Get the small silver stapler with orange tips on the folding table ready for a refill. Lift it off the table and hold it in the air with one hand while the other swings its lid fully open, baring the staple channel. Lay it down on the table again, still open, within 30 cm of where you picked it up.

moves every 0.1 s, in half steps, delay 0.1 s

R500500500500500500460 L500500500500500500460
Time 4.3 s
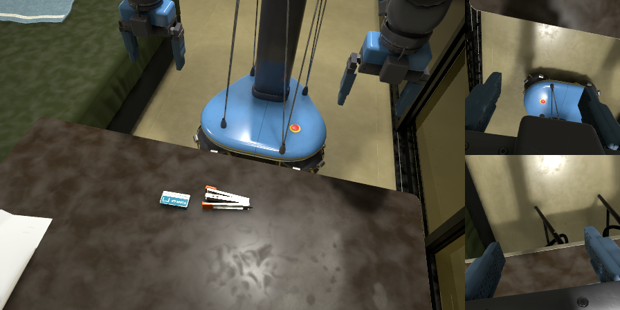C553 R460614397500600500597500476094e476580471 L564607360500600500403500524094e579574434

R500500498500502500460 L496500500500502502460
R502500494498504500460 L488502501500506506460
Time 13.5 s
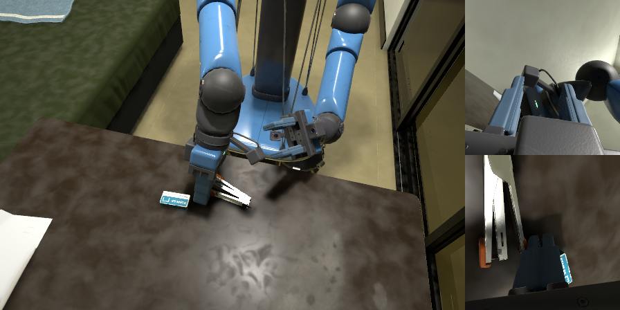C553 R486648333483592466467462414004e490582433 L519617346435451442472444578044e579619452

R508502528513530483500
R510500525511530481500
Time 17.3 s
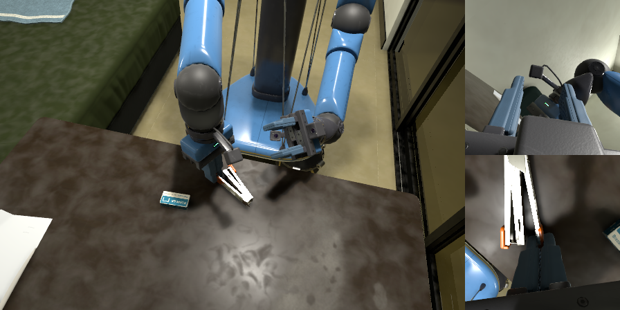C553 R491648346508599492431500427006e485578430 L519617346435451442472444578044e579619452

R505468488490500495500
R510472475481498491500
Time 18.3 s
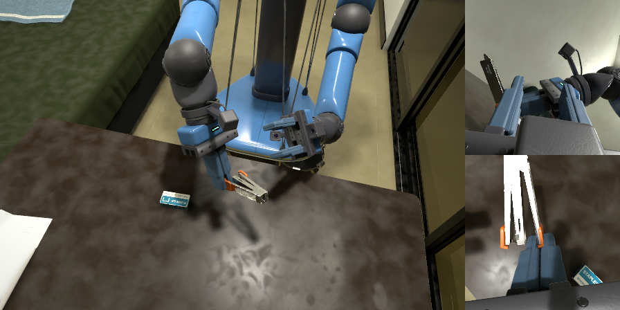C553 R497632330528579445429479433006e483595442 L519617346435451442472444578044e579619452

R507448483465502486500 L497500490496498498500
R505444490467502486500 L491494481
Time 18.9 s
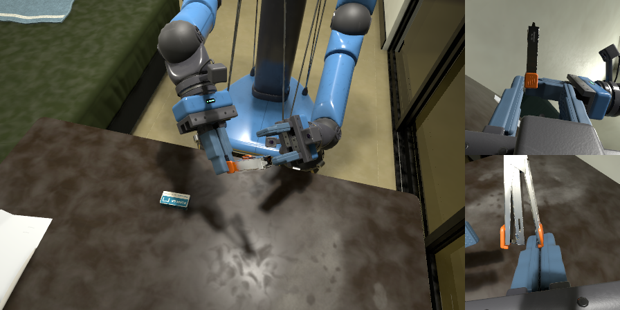C553 R498612327536547419423466446006e481604451 L513613338435450443471447579044e576615444

R500474504488502495500 L489490491
L496496494
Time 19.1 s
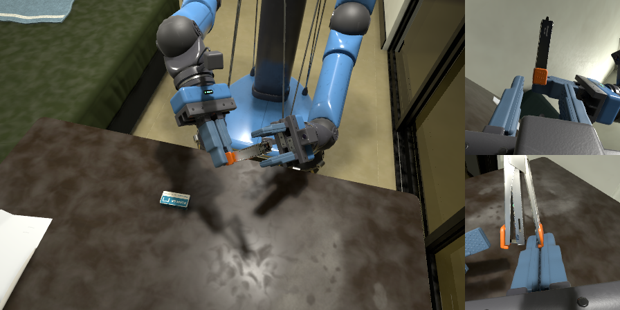C553 R498610328536544418422466447006e481606453 L513612338435450443471447579044e575614443

R500496500498500500500
R500498500
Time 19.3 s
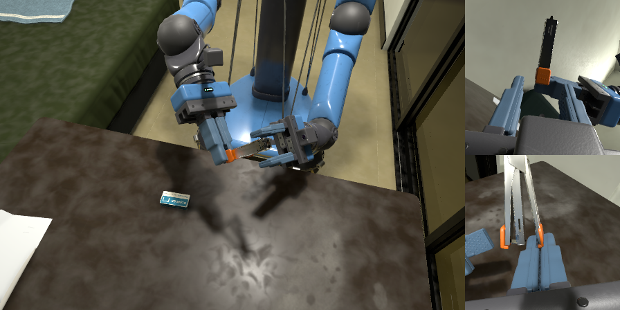C553 R498610328536543417422465448006e481606453 L513612337435450442471447579044e575614442

hold
L500498502500498500492
L496494498
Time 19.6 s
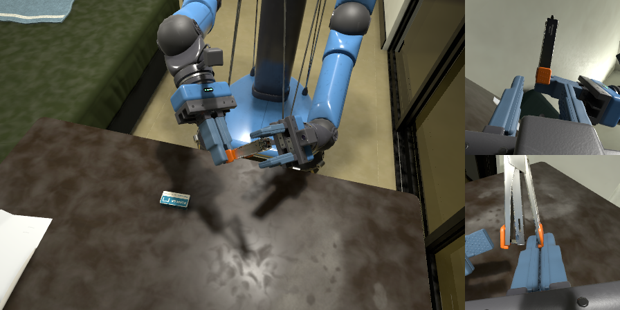C553 R498610328536543417422465448006e481606453 L512612337435450442470447579044e575614443

L491492493
L483484485498502498500
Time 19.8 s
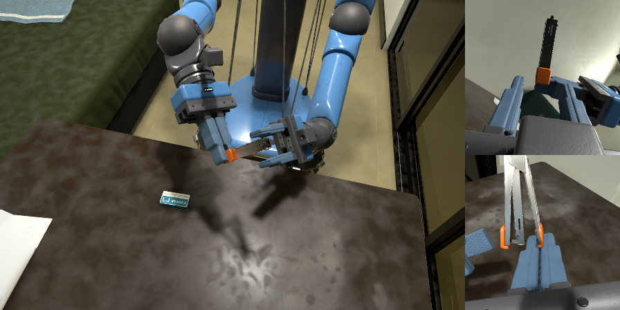C553 R498610328536543417422465448006e481606453 L512612336436450442470447579044e574614442

L477480480
L475480480500500498496
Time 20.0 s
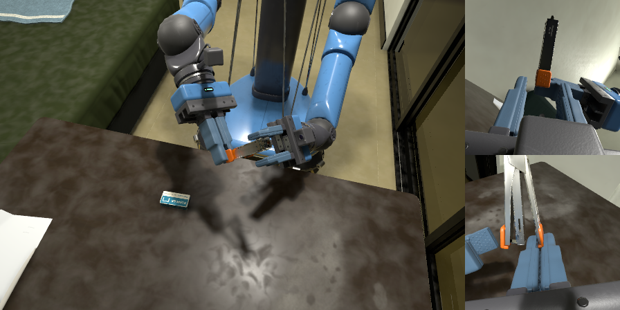C553 R498610328536543417422465448006e481606453 L510610335435450443470448580036e573612439

L479484483
L487488489
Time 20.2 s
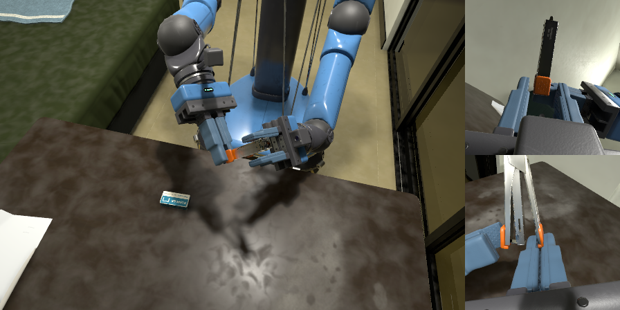C553 R498610328536543417422465448006e481606453 L507608333435451443470448580032e571610437

L494492494
hold
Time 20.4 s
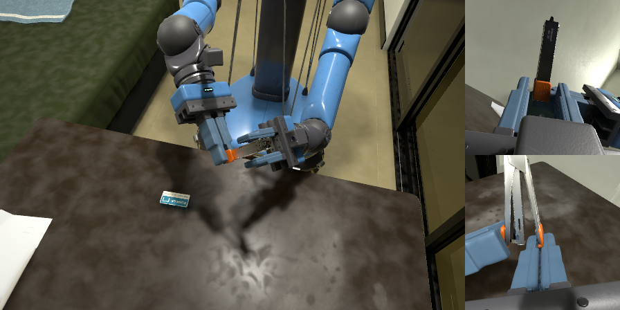C553 R498610328536543417422465448006e481606453 L506607332435451443470448580032e571610436

hold
L500500500500500500486
hold
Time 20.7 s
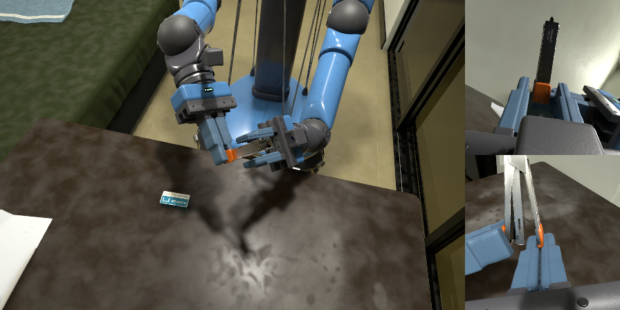C553 R498610328536543417422465448006e481606453 L506607331435451443470448580032e571610436

hold
hold
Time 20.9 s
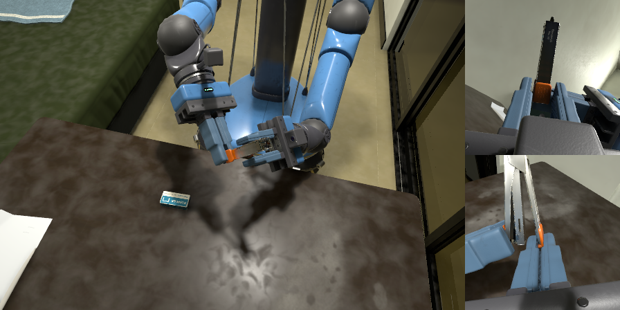C553 R498610328536543417422465448006e481606453 L506607331435451443470448580020e571610436

hold
hold
R498498498498498502500 L502498502500504496500
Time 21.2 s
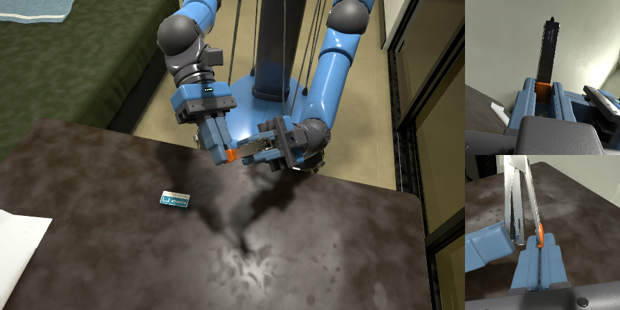C553 R498610328536543417422465448006e481606453 L506607331435451443470448580020e571610436

R494496496497494508500 L506498504501506492500
R489492493495490514500 L511498507505510486500
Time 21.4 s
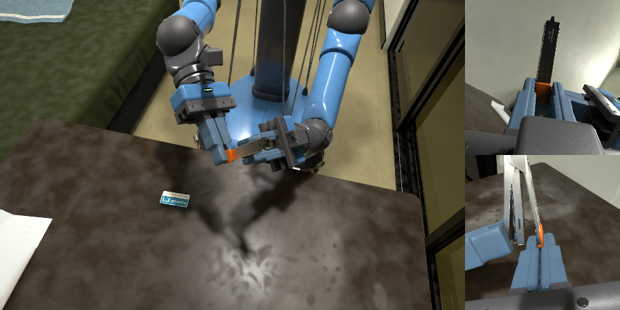C553 R497609327537543418424463446006e481605453 L506607332432453444470448580020e572610436

R485490489493488521500 L517500507507512481500
R485488487492486525500 L519498509508514477500
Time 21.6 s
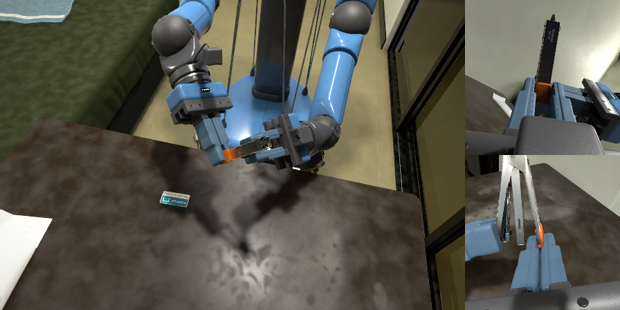C553 R496608326538543418430456444006e480604451 L508607332426460446470448580020e574612438

R485486485492484525500 L521496507508516475500
R485484485492484527500 L521494507508518473500
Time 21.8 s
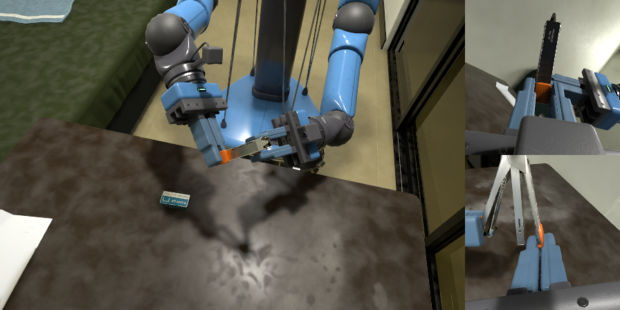C553 R494606324540544419440446441006e478602449 L510607333418471451470448580020e577613439

R485484483490484529500 L521496507510518471500
R487482483490484529500 L520494505510518471500
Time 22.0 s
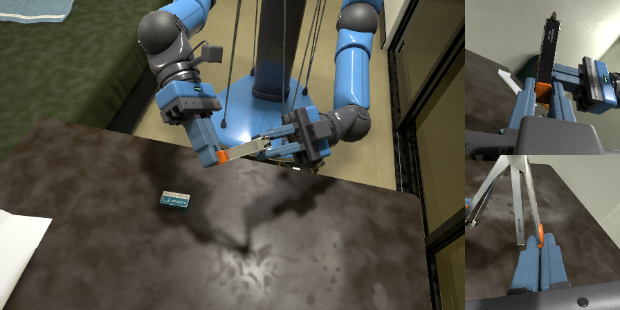C553 R493605323540545420448439440006e477600446 L512607334413480455470448580020e579613439

R489480483490484529500 L520492505510518473500
R491480485490482531500 L522490504510518473500
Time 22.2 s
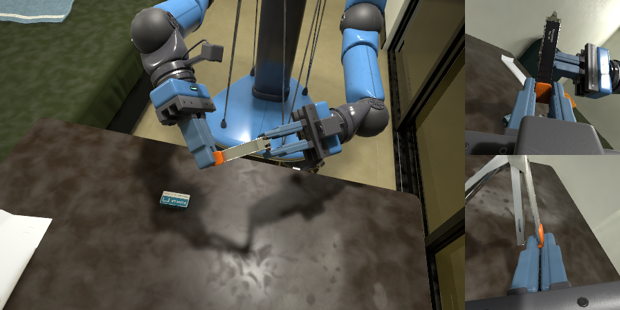C553 R491602320541546421462430439006e476597444 L515606334408494462470448580020e581612436

R493478484490482531500 L520490503510518473500
R495478482490484529500 L520488501510518471500
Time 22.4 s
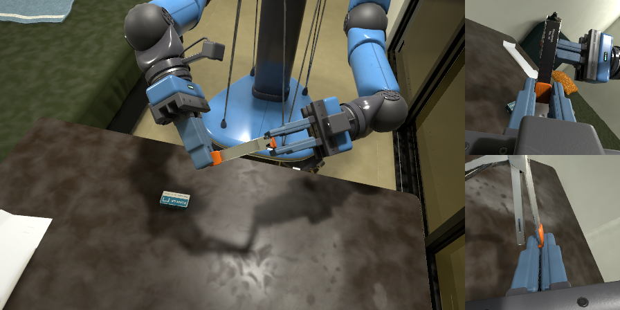C553 R491600319541548422474424440006e476594441 L517605334405506468470448580020e582610433

R495478484490484529500 L520486501510518471500
R497476484488482531500 L518486501510518471500
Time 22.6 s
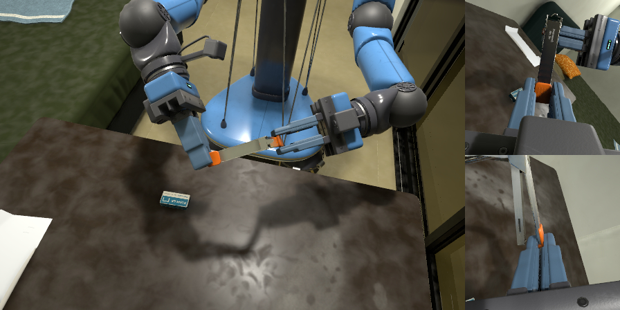C553 R490597317541549423486420442006e475591439 L520603334405517475470448580020e583607429

R499476484488482531500 L518486499510518473500
R501476486490484529500 L518484499510518473500
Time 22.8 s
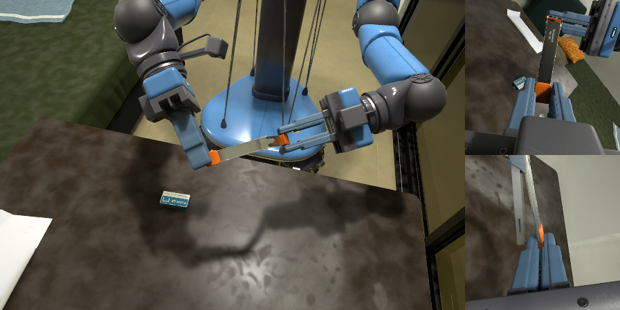C553 R490595315541550424500417445006e475588437 L522602334406528483470448580020e584602424

R503476486490484529500 L518484497510518471500
R505476486488482529500 L516482497510518471500
